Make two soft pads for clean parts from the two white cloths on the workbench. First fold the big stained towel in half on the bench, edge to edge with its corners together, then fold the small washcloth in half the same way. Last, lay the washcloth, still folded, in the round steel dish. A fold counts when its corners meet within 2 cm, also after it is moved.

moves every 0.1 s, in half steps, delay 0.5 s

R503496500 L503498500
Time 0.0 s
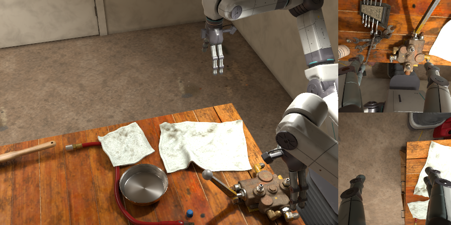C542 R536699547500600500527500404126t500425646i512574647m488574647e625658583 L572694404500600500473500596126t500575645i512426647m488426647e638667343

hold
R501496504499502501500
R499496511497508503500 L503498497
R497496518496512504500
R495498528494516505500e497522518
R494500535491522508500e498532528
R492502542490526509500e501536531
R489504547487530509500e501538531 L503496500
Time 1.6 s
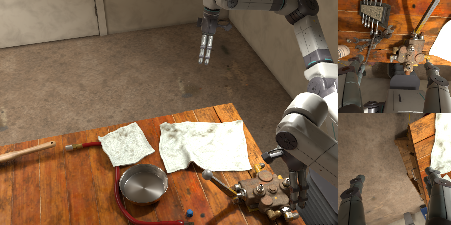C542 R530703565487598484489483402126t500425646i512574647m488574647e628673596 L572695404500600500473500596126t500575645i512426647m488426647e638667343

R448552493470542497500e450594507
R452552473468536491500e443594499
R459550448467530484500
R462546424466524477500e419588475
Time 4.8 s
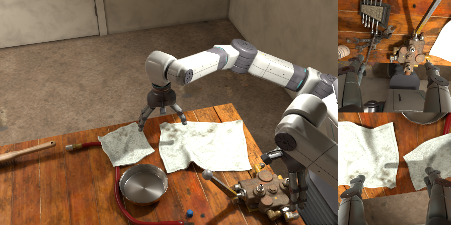C542 R492718480501600499401501487126t500425646i512574647m488574647e563690540 L572695403500600500473500596126t500575645i512426647m488426647e638667343

hold
hold
hold
R506494500
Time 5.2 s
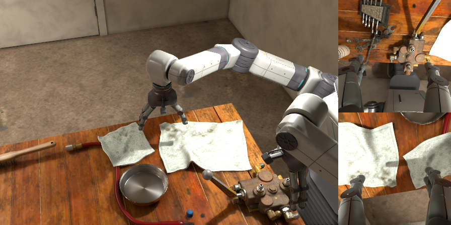C542 R492717480501600500401501488126t500425646i512574647m488574647e563689539 L572695403500600500473500596126t500575645i512426647m488426647e638667343

hold
hold
hold
R504502502t500502500i500498500m500498500
R504508502t500508500i500492500m500492500
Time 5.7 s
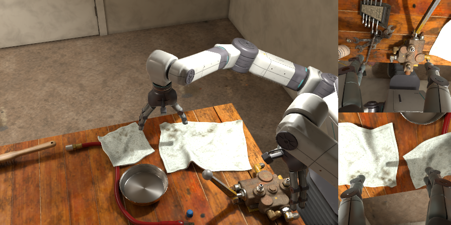C542 R492717480500600500401500488126t500425646i512574647m488574647e563689539 L572694403500600500473500596126t500575645i512426647m488426647e638667343

R503512500t500512500i500488500m500488500
R503514500t500511500i500489500m500489500
R501512501t500508499i500490499m500490499
R501512501t500506500i500489500m500489500
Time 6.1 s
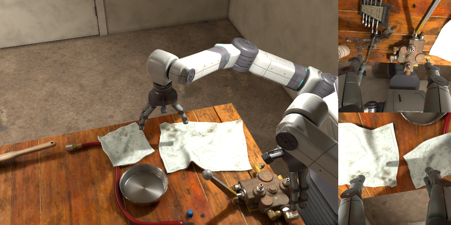C542 R493717480500600500401500488126t500425646i512574647m488574647e563689539 L572695403500600500473500596126t500575645i512426647m488426647e638667343

R503510500501500501500t500505500i500489500m500489500
R503512500t500506500i500488500m500488500
R503510500t500507500i500489500m500489500
R503512500t500508500i500489500m500489500
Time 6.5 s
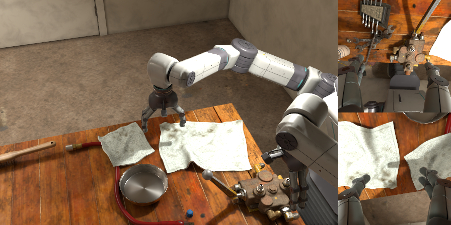C542 R493720480501600500401500488105t500438646i512560647m488560647e563690541 L572695403500600500473500596126t500575645i512426647m488426647e638667343

R503512500t500509500i500488500m500488500
R503512500t500509500i500488500m500488500
R503512500t500509500i500488500m500488500
R503510500t500509500i500488500m500488500
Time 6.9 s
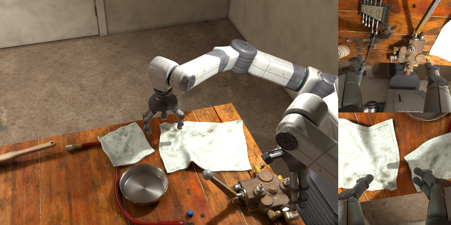C542 R493723480500600501401500488084t500445646i512547647m488547647e563691541 L572695403500600500473500596126t500575645i512426647m488426647e638667343

R504510502t500511500i500494500m500494500e499502496
R503510503t500512500i500495500m500495500
R501510501t500512500
R503514500t500503499i500496499m500496499
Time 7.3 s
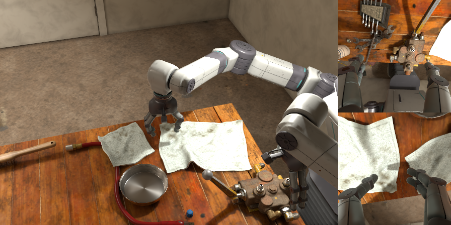C542 R493726480500600500401500488060t500456646i512533647m488533647e563693542 L572695403500600500473500596126t500575645i512426647m488426647e638667343

R503512500t500510497i500491497m500491497
R503510500t500502500i500499500m500499500
R503510500t500508498i500496499m500496499
R503512500t500500501i500504501m500504501
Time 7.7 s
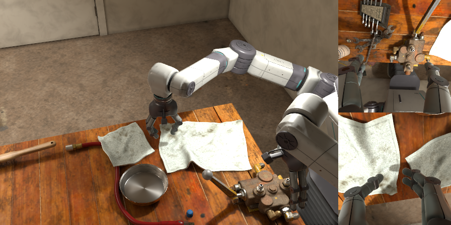C542 R493729480500600500401500488038t500469646i512524647m488524647e563693543 L572694403500600500473500596126t500575645i512426647m488426647e638667343

R503512500
R501512499i500504501m500504501
R503510500
R503510500
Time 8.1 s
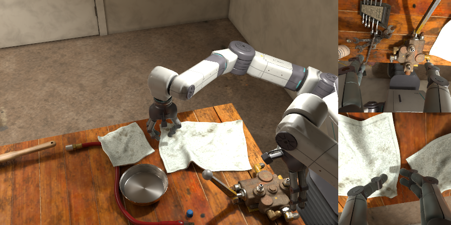C542 R493732480500600500401500488026t500476645i512519646m488519646e563695544 L572695403500600500473500596126t500575645i512426647m488426647e638667343

R501510501
R501512501
R503512500
R503512500
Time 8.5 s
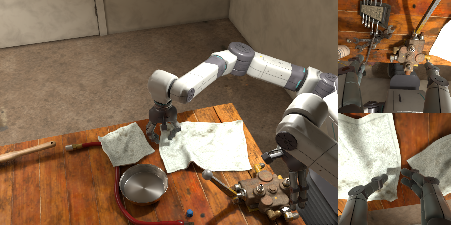C542 R492735480500600500401500488028t500476645i512522646m488522646e562696545 L572695403500600500473500596126t500575645i512426647m488426647e638667343

R503510500499500501500
R503508500
R503504500
hold
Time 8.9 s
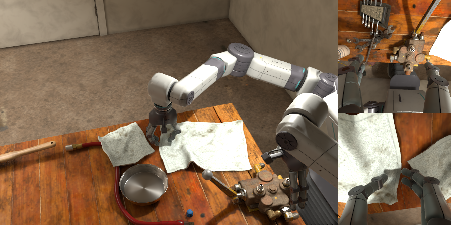C542 R492738480500600501401500488029t500476645i512522646m488522646e562698545 L572695403500600500473500596126t500575645i512426647m488426647e638667343

hold
R503500500t500504500i500495500m500495500
R503502500
Rt500504500i500495500m500495500
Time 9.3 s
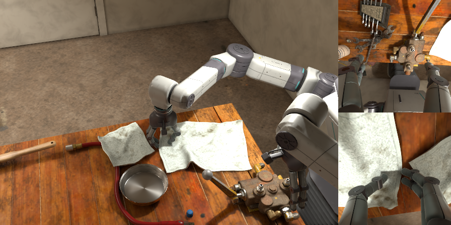C542 R492741480499600500401499488029t500476645i512522646m488522646e562699546 L572695403500600500473500596126t500575645i512426647m488426647e638667343

R501504501t500504500i500495500m500495500
Rt500504500i500495500m500495500
Rt500504500i500495500m500495500
Rt500504500i500495500m500495500
Rt500504501i500495500m500495500
